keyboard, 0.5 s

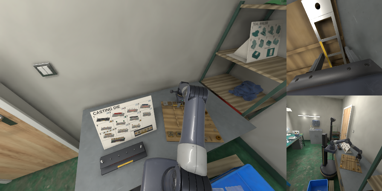R 341 732 622, 0 100 0, 2 0 100, 69. Base. Head 9 45. Camera 765, 0 71 71, 100 0 0

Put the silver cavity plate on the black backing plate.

> r9 x22
